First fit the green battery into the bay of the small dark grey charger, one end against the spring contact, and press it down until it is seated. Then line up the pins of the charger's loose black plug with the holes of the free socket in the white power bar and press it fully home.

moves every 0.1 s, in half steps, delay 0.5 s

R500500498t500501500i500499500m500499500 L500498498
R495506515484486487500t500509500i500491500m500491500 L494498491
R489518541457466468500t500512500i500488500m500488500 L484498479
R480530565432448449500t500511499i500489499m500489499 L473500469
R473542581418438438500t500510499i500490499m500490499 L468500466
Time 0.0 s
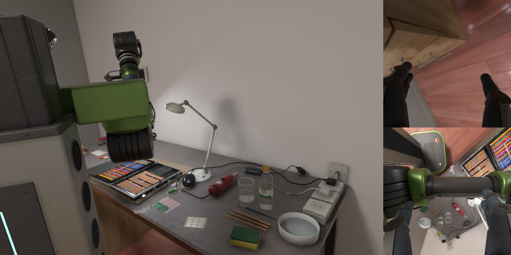C517 R449544454500600500477500597126t500425646i512574647m488574647e440565508 L308699547489588547520548414126t500575645i512426647m488426647e330627452

R468550588415436432500t500511500i500489500m500489500 L466500461
R464558589417436430500t500512500i500488500m500488500 L466496461
R461568591417438428500t500504500i500497500m500497500 L469498460
R459578590420440427500t500514500i500490500m500490500 L468498462
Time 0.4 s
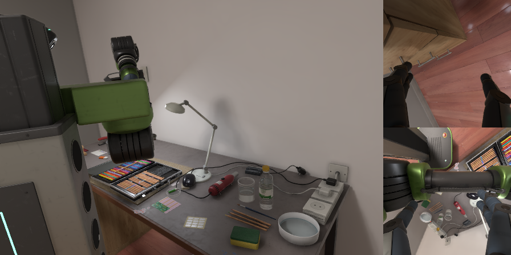C517 R448545457510599487468515594111t500435646i512563647m488563647e434571506 L306699545489588547520548414126t500575645i512426647m488426647e329628452

R466570573436452440500t500501500i500499500m500499500 L473500469
R480546545460470462500t500513500i500489500m500489500
Rt500499500i500499500m500499500
L499498496
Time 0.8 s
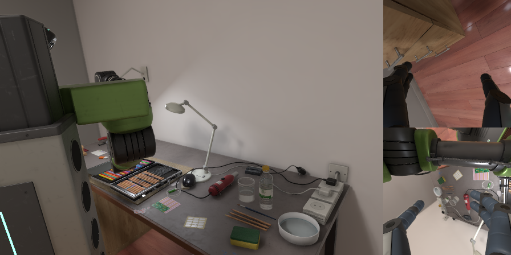C517 R445551469548577458456563565088t500447646i512552647m488552647e417604489 L302699540489588547520548414126t500575645i512426647m488426647e328632446

hold
hold
hold
hold
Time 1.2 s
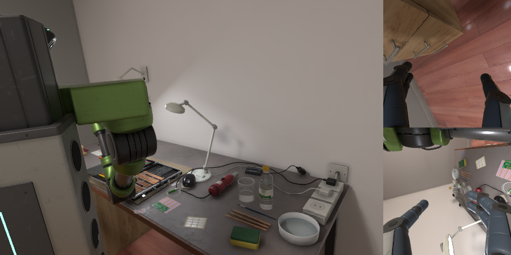C517 R440561482582534455473594522069t500457646i512544647m488544647e417627469 L297699535489588547520548414126t500575645i512426647m488426647e327635442

R503498496 L502496498
R503498494
L502496498
R503498496
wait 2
L500496500
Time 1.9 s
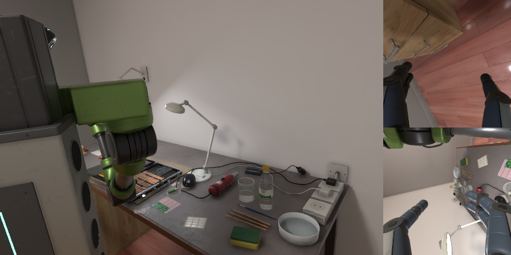C517 R440562482583533455474594520074t500454646i512545647m488545647e417629467 L297699535489588546520548414126t500575645i512426647m488426647e327635442

R502494498e500494500 L500490500e500492502
R502484498e500484500 L500480498e500482502
R502470498e500470500 L500468498e500468502
R502456498e500456500 L500456498e500456502
R500444498e499446504 L500444498e500448502
R500434498e497438508 L500432500e500444502
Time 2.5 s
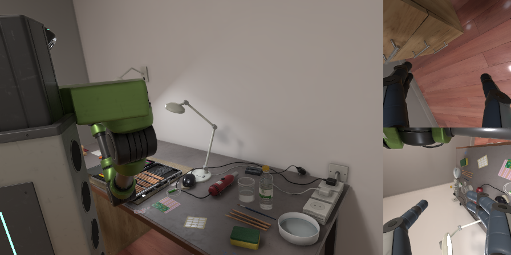C517 R440562482583533455473594521074t500454646i512545647m488545647e417629467 L297699534489588546520548414126t500575645i512426647m488426647e327635442

R500434498e497440506 L500434500e500444502
R502440498e499442504 L502438500e500444502
R502444498e500446500 L502442498e500444502
R502444498e500444500 L502442498e500444502
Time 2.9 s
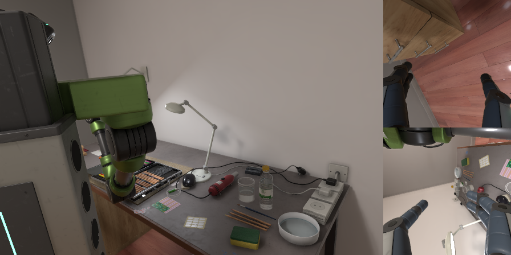C517 R440559482583533455473594520074t500454646i512545647m488545647e417625467 L297695534489588546520548414126t500575645i512426647m488426647e327632442

R503446496e500446500 L500444498e500442502
R503444496e500444500 L500444498e500442502
R502446498e502446498 L500446498e500442502
R500444498e500444500 L500444498e500442502
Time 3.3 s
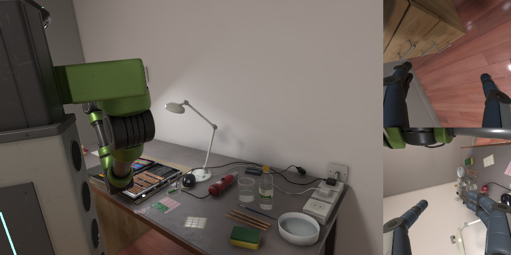C517 R440547482583533455473594521074t500454646i512545647m488545647e416615468 L297684535489588547520548415126t500575645i512426647m488426647e327623442

R500444498e500444500 L500442498e500442502
R500442498e500444500 L502442498e499442504
R502444498e500444500 L502442498e499442504
R502444498e500444500 L502444498e499442504
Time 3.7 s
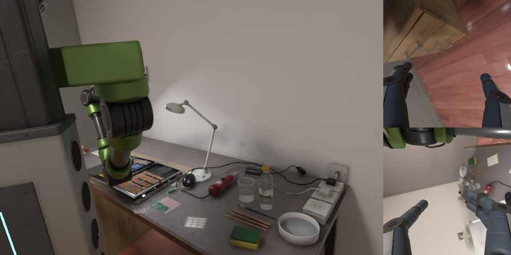C517 R440538482583533455473594521074t500454646i512545647m488545647e416606468 L297675535489588547520548414126t500575645i512426647m488426647e327614442

R502444498e500444500 L500442498e499442504
R502444498e500444500 L500442500e499442504
R502446498e500446500 L500444500e499442504
R503446496e500446500 L500444500e499444504
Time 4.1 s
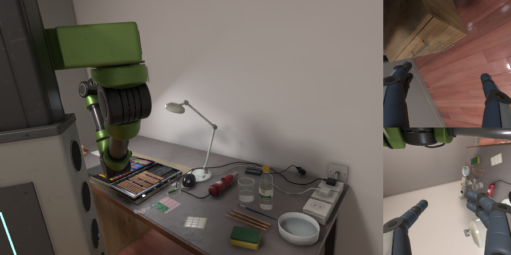C517 R440529482583533455473594521074t500454646i512545647m488545647e416597468 L297666534489588547520548414126t500575645i512426647m488426647e327605441

R503448496e500448500 L500446498e500444502
R503454496e503450496 L502452498e500444502
R500464498e505458493 L502462498e499448504
R500476498e503472494 L502476498e499462504
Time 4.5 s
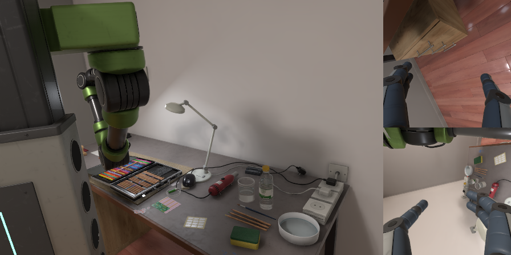C517 R440520482583533455473594521074t500454646i512545647m488545647e416588468 L297657534489588546520548414126t500575645i512426647m488426647e327596441

hold
hold
hold
R502498498
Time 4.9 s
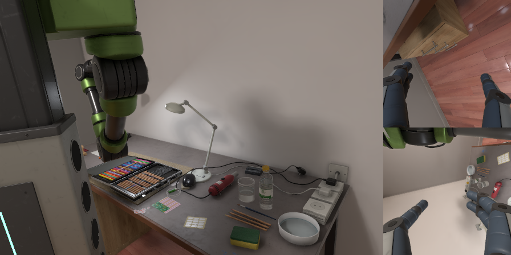C517 R440512482583533455473594521074t500454646i512545647m488545647e416580468 L297649535489588547520548414126t500575645i512426647m488426647e327587442

hold
hold
R494532533483476472500t500505500i500495500m500495500
R487566571465454445500t500512500i500488500m500488500
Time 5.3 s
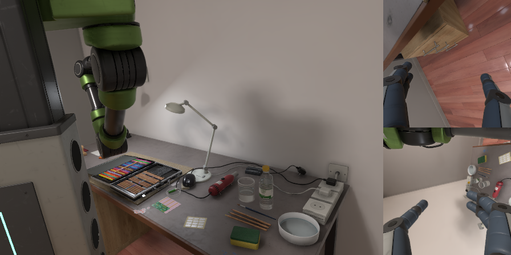C517 R440509482583533455474594520074t500454646i512545647m488545647e417576467 L297646535489588546520548414126t500575645i512426647m488426647e327583442

R486596597451436420500t500512500i500488500m500488500
R491608604447430413500t500512500i500488500m500488500
R498614601443428410500t500512500i500488500m500488500
R503614598439430412500t500512500i500488500m500488500
R503614596432432415500t500506500i500495500m500495500
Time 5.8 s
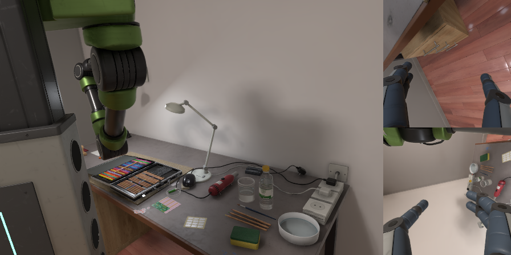C517 R439511484587525459479597515069t500456646i512543647m488543647e417578466 L297646535489588546520548414126t500575645i512426647m488426647e327583442

R501614594425434419500t500508497i500494498m500494498
R498618589416438428500t500504500i500496500m500496500
R495624584410442437500t500507498i500495499m500495499
R494630576404450448500t500515494i500488496m500488496
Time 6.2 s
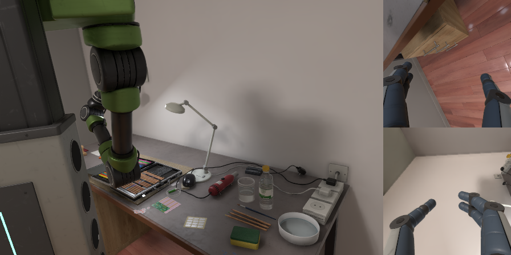C517 R438527502596471495528595487039t500472646i512528647m488528647e432595442 L297646535489588546520548414126t500575645i512426647m488426647e327583442

R498634567400458459500t500501500i500499500m500499500
R507638550397470471500t500507498i500494499m500494499
R518636536398480481500t500492504i500504503m500504503
R523624516404488491500i500503502m500503502
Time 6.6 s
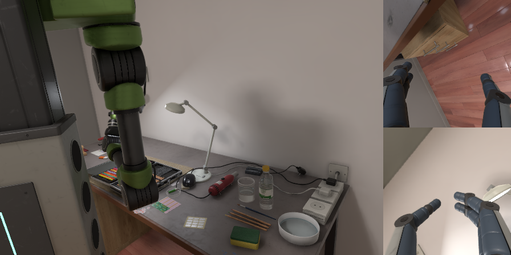C517 R437544519568442545573563472024t500480645i512521646m488521646e451601416 L297646535489588547520548414126t500575645i512426647m488426647e327583442

R528612501413494500500
R532604490418500505500
R539602475418508514500
R540602460415512519500
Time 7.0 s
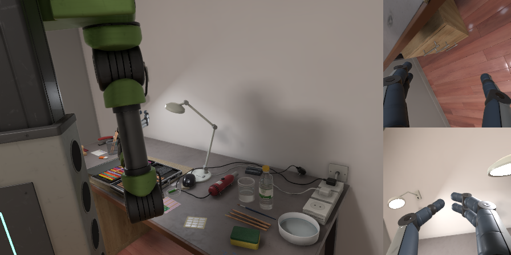C517 R436567531542466585590526466009t500488642i512514645m488514645e458599398 L297646535489588547520548414126t500575645i512426647m488426647e327583442

R541600442414518525500
R539596430415522531500
R539590418418526536500
R538582411421530541500
